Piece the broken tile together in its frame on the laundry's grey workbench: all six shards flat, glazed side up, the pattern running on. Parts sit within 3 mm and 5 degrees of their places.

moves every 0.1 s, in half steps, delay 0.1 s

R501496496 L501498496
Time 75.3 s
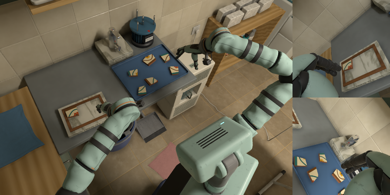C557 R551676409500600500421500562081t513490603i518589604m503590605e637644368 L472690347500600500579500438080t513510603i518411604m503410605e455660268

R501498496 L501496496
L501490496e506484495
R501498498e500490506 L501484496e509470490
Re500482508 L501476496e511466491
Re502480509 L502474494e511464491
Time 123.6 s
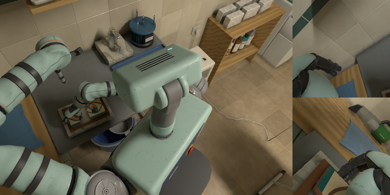C557 R421742367495600497412494452044t512509604i517565606m503566605e511712403 L423652370500600500580500440080t513510603i518411604m503410605e413607286

Rt500499500i500501500m500501500
Rt500499500i500502500m500502500
Rt500499500i500502500m500503500
Rt500498500i500503500m500503500
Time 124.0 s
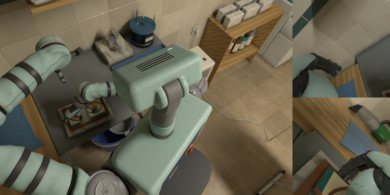C557 R421742367495600497412494452048t512507604i517567606m503568605e511712403 L423652370500600500580500440080t513510603i518411604m503410605e413607286

Rt500497500i500506500m500505500
Rt501498500
Rm500503500
R501484498t500495500i500507500m500507500
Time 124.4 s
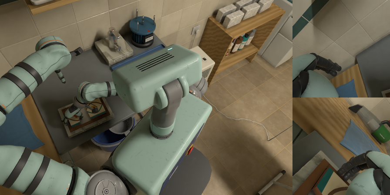C557 R421742367495600497412494452055t513505605i517572606m503572605e511712403 L423652370500600500580500440080t513510603i518411604m503410605e413607286

R504472501t500493500i500509500m500509500
R514470508
R530472519500498500500
R556478537
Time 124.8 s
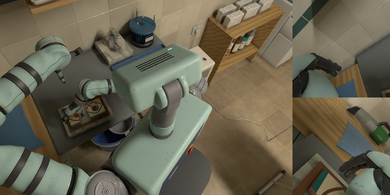C557 R425735370495600497413494452071t513498604i518581606m503581605e513710407 L423652369500600500580500440080t513510603i518411604m503410605e413607286

R579486557501496498500
R599490573501496498500e594498550
R612492581501496498500e613494550
R617496583501494498500e619482548
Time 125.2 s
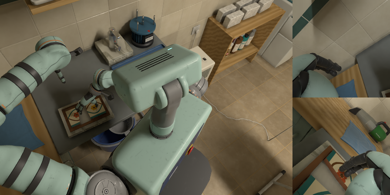C557 R444734384495600498414494450071t513498604i517581606m503581605e533710417 L423652370500600500580500440080t513510603i518411604m503410605e413607286

R617496583501494496500e622470540
R617496583501494496500e623462530
R616498582e622454519
R616498582501496496500e619448508
